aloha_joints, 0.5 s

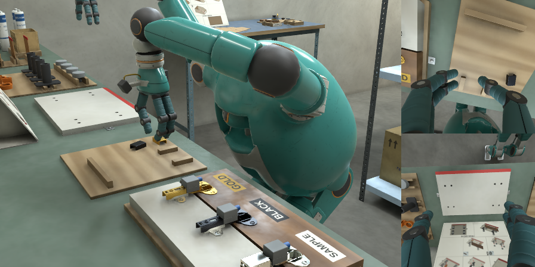R joints 28 147 13 60 -41 115 89, 422 -439 291, 0 0 -100, 0 100 0, 126, tips 0 -75 146, 12 74 147, -12 74 147. L joints 139 69 -75 106 -65 101 -9, 466 143 94, -1 1 -100, 18 -98 -1, 36, tips 0 27 145, 12 -26 146, -12 -26 146. Torso joints 301. Base. Camera 867 1034 447, -47 -81 -35, -86 51 -2
[2.434, 1.203, -1.317, 1.852, -1.128, 1.759, -0.158, 0.28, 0.000, 0.027, 0.145, 0.012, -0.026, 0.146, -0.012, -0.026, 0.146, 0.488, 2.563, 0.223, 1.050, -0.713, 2.012, 1.561, 1.00, 0.000, -0.075, 0.146, 0.012, 0.074, 0.147, -0.012, 0.074, 0.147, 0.301, 0.000, 0.000, 0.000]

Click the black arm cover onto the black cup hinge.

[2.470, 0.874, -1.341, 1.748, -1.148, 1.664, 0.174, 0.28, 0.000, 0.027, 0.145, 0.012, -0.026, 0.146, -0.012, -0.026, 0.146, 0.489, 2.563, 0.224, 1.050, -0.712, 2.012, 1.562, 1.00, 0.000, -0.075, 0.146, 0.012, 0.074, 0.147, -0.012, 0.074, 0.147, 0.301, 0.000, 0.000, 0.000]
